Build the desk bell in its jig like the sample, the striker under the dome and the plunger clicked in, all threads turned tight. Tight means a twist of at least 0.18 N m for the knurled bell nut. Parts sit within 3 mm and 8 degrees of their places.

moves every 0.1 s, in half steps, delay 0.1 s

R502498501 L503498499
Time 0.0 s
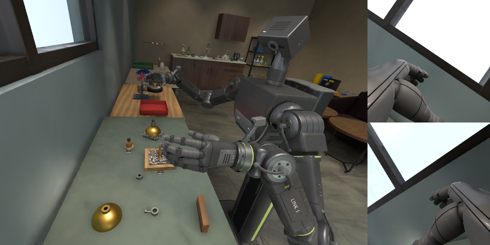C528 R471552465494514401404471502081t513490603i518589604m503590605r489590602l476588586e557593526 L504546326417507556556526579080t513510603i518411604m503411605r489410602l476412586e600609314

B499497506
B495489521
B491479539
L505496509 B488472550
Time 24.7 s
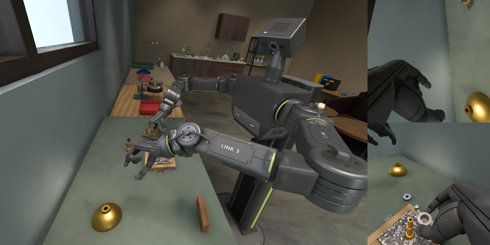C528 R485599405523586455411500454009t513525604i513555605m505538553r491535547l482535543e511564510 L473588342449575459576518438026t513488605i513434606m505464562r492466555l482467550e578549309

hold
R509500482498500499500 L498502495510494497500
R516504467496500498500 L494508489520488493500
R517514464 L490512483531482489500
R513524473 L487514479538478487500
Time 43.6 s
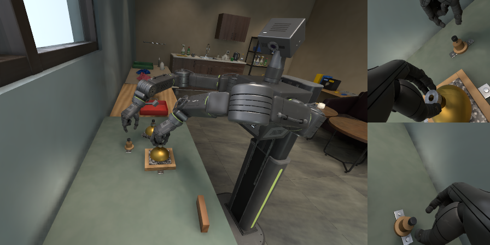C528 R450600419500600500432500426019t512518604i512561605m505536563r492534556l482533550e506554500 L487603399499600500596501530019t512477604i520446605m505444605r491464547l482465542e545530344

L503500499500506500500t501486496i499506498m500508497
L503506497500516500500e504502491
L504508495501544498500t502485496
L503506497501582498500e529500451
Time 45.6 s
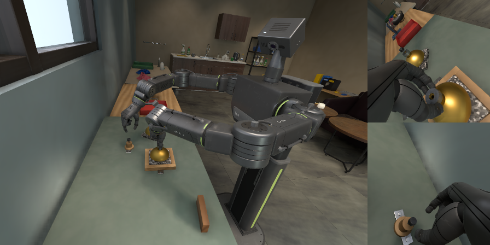C528 R450600419500600500432500426019t512518604i512561605m505536563r492534556l482533550e506554500 L487604398500600498514498401024t515479605i520442605m505442605r491464547l482465542e548550334

L506496502504376502500r500502505l501502503
L507496503504384502500t499502500r500501504l501502505e504422517
L506498502504378500500r500501506l500501503e492476519
L502496501504366502500t499495500i500503500m500502501r500501505l500500505
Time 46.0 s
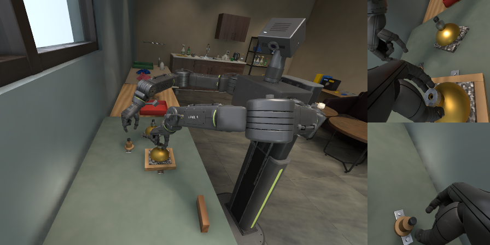C528 R451600419500600500432500426019t512518604i512561605m505536563r492534556l482533550e506554500 L488604398501600498580498440033t514484605i520438605m505438605r491465551l482467546e552533332

L497494501502354505500t499493500i500505500m500504501
L496492500500358506500m500505500
L497494501500394506500t500494500i501500500m500506500
L502496501498440504500t500499500i500501500m500501500
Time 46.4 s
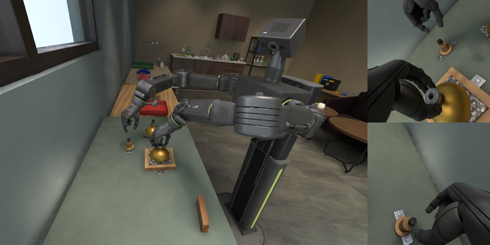C528 R450600419500600500432500426019t512518604i512561605m505536563r492534556l482533550e506554500 L488604398501600500599499513023t512478605i520442605m505442606r491466555l482467550e548534337

L502498501t501494498i500503499m500502499l500500499
L503498499t502488496i499506498m500505497r500500498l500500498
Lt502485495i499507498m499507497l501500498
Lt502488497i499505499m499506498r500500497l501500498
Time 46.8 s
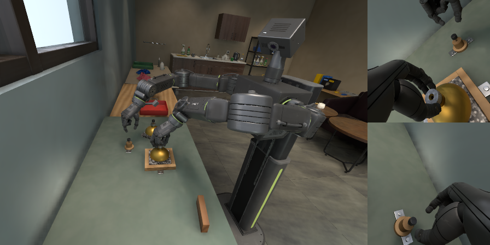C528 R450600419500600500432500426019t512518604i512561605m505536563r492534556l482533550e506554500 L488604398500600500596500529020t512477604i520444605m506443605r491466554l482467549e545535342

L503498499500524500500t502491498i499504500m500504499l501499498e507498488
L501498498500568500500r500500498
L503498499500608500500r500500498l500500498e537500442
L503500497501634498500t500491498i500503499r500500498l500500498
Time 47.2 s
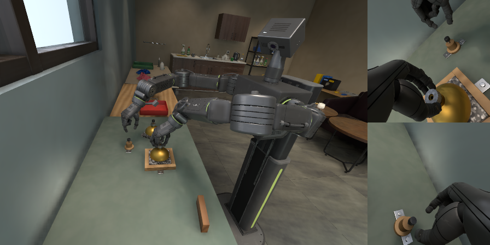C528 R450600419500600500432500426019t512518604i512561605m505536563r492534556l482533550e506554500 L488604398501600500599499510020t513477604i520444605m505444605r491466552l482466547e547534340

L504500500502638501500t499489497i500504499r500500498
L503498499502632501500t499488496i499505498m500506498r500499498l500500498
L500498500503624503500t499488496i499507498m500507497r500499498
L498498499503626503500l500499498
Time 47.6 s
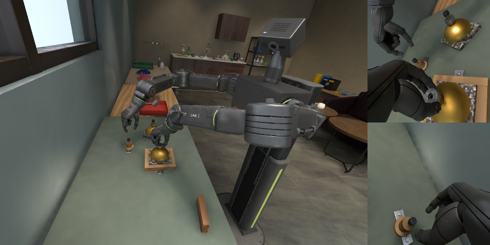C528 R450600419500600500432500426019t512518604i512561605m505536563r492534556l482533550e506554500 L488604398502600498580498439019t513475604i520444605m505443605r492466549l482466545e552535331

L500498500504632502500m500507498r500499498
L502496501504642502500t500487496
L501496503504642500500t499490497i499504499m500505499
L503496503504612500500t500496499i500502499m500502499r500500501
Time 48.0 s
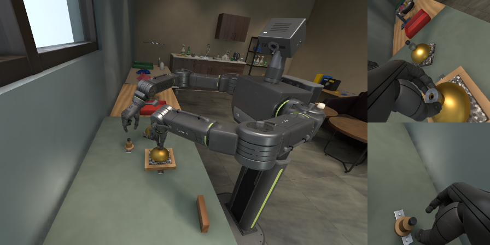C528 R451600419500600500432500426019t512518604i512561605m505536563r492534556l482533550e506554500 L487604398500600498519498402019t514476604i520444605m505444605r492465547l482465543e550549331

Lt500501500i500499500m500500499
L504498502502490501500t499501500m500499500e499496497
L504498500500426500500t499501500i500498500m500497500
L504500500498382499500t499501500i500497500m500497500
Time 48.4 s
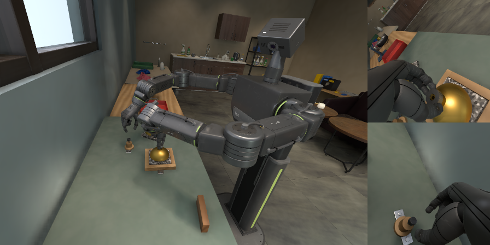C528 R450601419500600500432500426019t512518604i512561605m505536563r492534556l482533550e506554500 L487604398500600500490500401023t514479604i520443605m505443604r492465548l482465543e545554339

L504498500500364500500t499503500i500496500m500496500e541422448
L504498502502366501500m500498500
L506496502504374502500t500503500m500498500r500501502l500500502e516398498
L507498503504380502500t500502500r500502503l500501503e505434509
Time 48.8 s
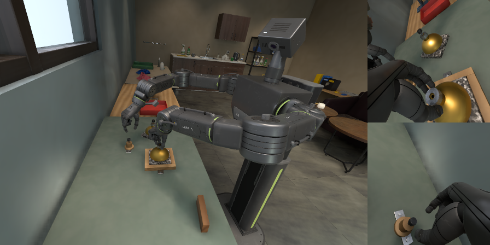C528 R451600419500600500432500426019t512518604i512561605m505536563r492534556l482533550e506554500 L487604398501600498559498419029t513481604i520439605m505440604r492465548l482465543e552544330

L506496502504376502500t500502500i500499500r500501505l501503504e492468520
L502496501503366503500t499496500i500503500m500502501r500500506l501502506
L497494501500358504500t499495500i500504500m500506501
L497494501500362504500m500504500e451494577
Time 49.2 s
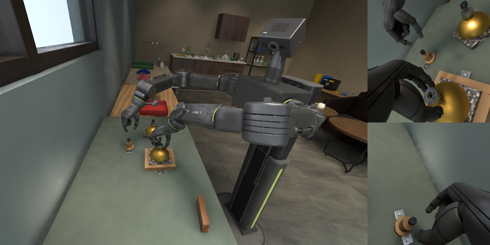C528 R451600419500600500432500426019t512518604i512561605m505536563r492534556l482533550e506554500 L488604398502600500597498476028t513481604i520440605m505440605r492467554l482468549e551535332

L499496502500400504500t500496500i500504500m500505500
L502496501498444504500t500496500i500499500m500501500
Lt501496499i499500500m500502499r500500499l500500499
Lt501491497i499503499m500505498r500500498l500500498
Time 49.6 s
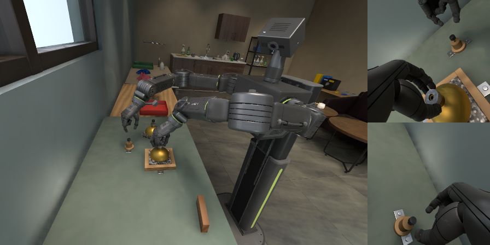C528 R450600419500600500432500426019t512518604i512561605m505536563r492534556l482533550e506554500 L487604398500600501596500528022t512478605i520443605m505442606r492466556l482467550e546534341

Lt502486496i499507499m500508497r500500497
Ll501500498
L502498501500528500500t501486496m499508497r500500498l501500498e511494483
L502498501500572500500r500500498
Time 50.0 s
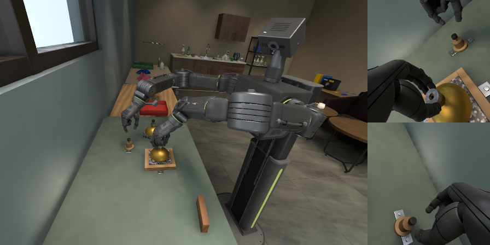C528 R450600419500600500432500426019t512518604i512561605m505536563r492534556l482533550e506554500 L488604398500600500596500529020t513476604i520444605m506444605r492466553l482467548e545534342

L503498499500614500500r500500498l500500498
L503500497501636498500r500500498l500500498e540502441
L503500497500638500500
L501498498502632501500i499506498r500500498l500499498
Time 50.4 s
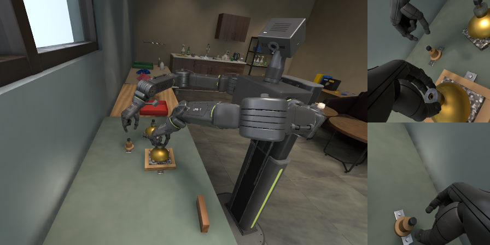C528 R450600419500600500432500426019t512518604i512561605m505536563r492534556l482533550e506554500 L488604398502600499595498470019t513475604i520444605m504443605r492466551l482467546e550534335

L500498500503624503500
L500498500504626502500
L500498500506632502500t500487496r500499498l500499499
L502498501504640500500
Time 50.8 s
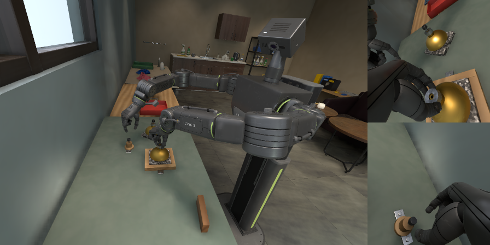C528 R451600419500600500432500426019t512518604i512561605m505536563r492534556l482533550e506554500 L487604398501600497553497415019t514476604i520444605m504444605r492466549l482466544e552540330

L503498503506640500500t499490497i499505499m501506498
L505496504505608498500t499497500i500502500m500502500r500500501
L505496504505558498500t500501500i500499500m500499500l500501501
L504498502501484498500t500501500m499498500r500501501e508494490
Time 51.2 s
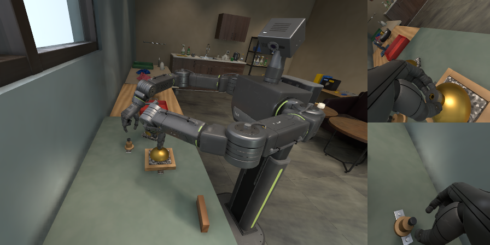C528 R450600419500600500432500426019t512518604i512561605m505536563r492534556l482533550e506554500 L487604398500600500486500401021t514477605i520443605m505444605r492466548l482466543e546554338

L504498500500420500500t499501500i500498500m500497500
L504500500498378499500t499501500i500497500m500497500e544448436
L504498500500364500500t499503500i500496500m500497500
L504496502502366501500
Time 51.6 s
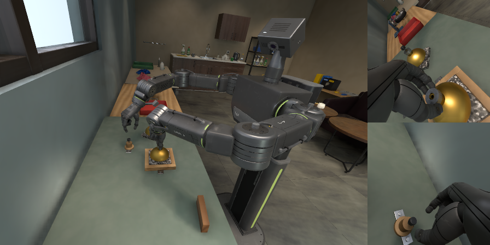C528 R450600419500600500432500426019t512518604i512561605m505536563r492534556l482533550e506554500 L487604398500600498517498401025t514479605i520441605m504441605r492466549l482467544e549551333

L506496502504376502500t499503500m500498500r500500503l500500502
L507498503504380502500t499502500l500500503e503444508
L507498503504372502500t499502500m501499500r500501503e489490517
L501496503503360503500t499494500i500504500m501504500r500500504l501500504e474510531
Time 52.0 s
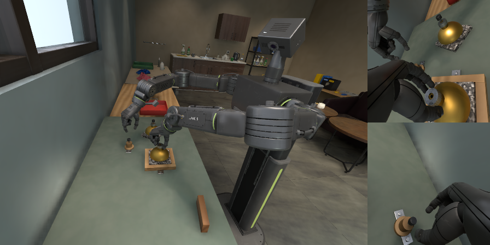C528 R450600419500600500432500426019t512518604i512561605m505536563r492534556l482533550e506554500 L488605398502600498583497444031t513482605i520438605m504439605r492467552l482467546e552536331

L497494501501352507500t500494500
L497494501500366506500i500504500m500505500e453496572
L499494502498408506500t500495500i500504500m500499500
L500496500498452504500t500499500i500504500
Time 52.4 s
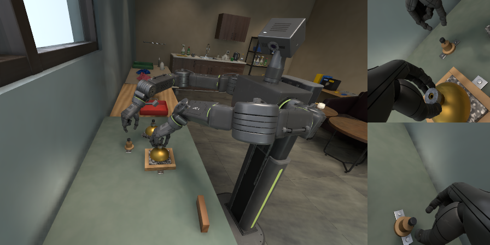C528 R450600419500600500432500426019t512518604i512561605m505536563r492534556l482533550e506554500 L488604398501600501599499517023t513478605i520442605m505442605r492467555l483467550e548537337

Lt500501500i500502500
Lt502494498m500504499
L503498499t502487497i499503499m500507499r500500498l500500498
L503498499500502500500
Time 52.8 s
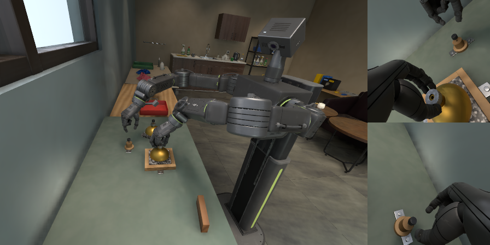C528 R450600419500600500432500426019t512518604i512561605m505536563r492534556l482533550e506554500 L487604398499600500595500530022t512478605i520444605m505442605r492467555l483467550e545536341

L502498501500536500500t502487497i499505499m500505499r500500497l500500498
L502498501501582498500t502490497i499504499m500504499l500500498e531498452
L503500499501620498500t502488496i499505498m500505498r500500498
L503500497501638498500r500500498l500500498
